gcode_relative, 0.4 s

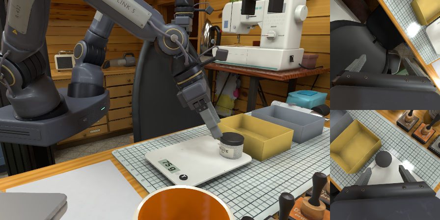R 633 -248 99, 50 2 -87, 3 -100 0, 80. L 506 93 246, 0 0 -100, 0 -100 0, 110. Camera 621 -782 305, -20 93 -31, 98 21 0

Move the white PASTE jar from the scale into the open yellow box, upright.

T1 G91 G1 X35.8 Y4.8 Z-33.6 A0.1 B0.0 C2.6 S80.0
